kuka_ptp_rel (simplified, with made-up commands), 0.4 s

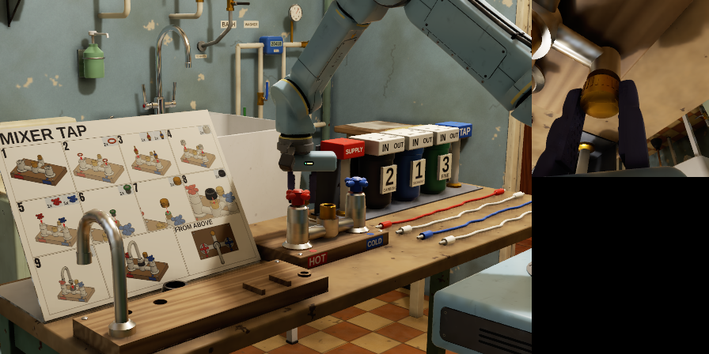R joints -7 46 -9 92 -4 50 25, 622 8 70, 0 0 -100, 70 72 0, 28. Torso joints 535. Base. Camera -325 1041 399, 69 -69 -20, -71 -71 0

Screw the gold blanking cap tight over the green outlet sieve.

PTP_REL {A1 -7.27, A2 2.18, A3 -13.54, A4 -0.61, A5 13.22, A6 3.21, A7 36.44}
GRIP(18.7)
